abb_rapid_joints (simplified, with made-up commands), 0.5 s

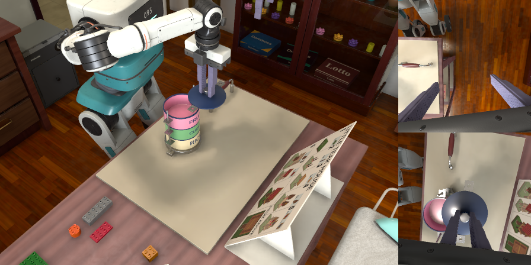R joints 124 33 -106 99 -62 89 -18, 438 -139 261, 1 0 -100, 98 -18 1, 22. L joints 136 57 -116 93 -66 102 -147, 440 351 302, 0 0 -100, 0 100 0, 128. Torso joints 339. Camera 816 -935 1010, -31 61 -73, 89 45 0
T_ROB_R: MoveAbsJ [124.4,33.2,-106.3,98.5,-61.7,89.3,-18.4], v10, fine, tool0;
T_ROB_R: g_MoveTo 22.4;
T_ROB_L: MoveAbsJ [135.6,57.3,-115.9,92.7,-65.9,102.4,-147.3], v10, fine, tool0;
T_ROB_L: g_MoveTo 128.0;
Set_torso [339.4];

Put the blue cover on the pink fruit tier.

T_ROB_R: MoveAbsJ [130.0,42.7,-104.6,115.3,-58.2,90.2,-14.1], v200, fine, tool0;
T_ROB_R: g_MoveTo 0.4;
T_ROB_L: MoveAbsJ [135.6,57.2,-115.9,92.6,-66.0,102.5,-147.4], v10, fine, tool0;
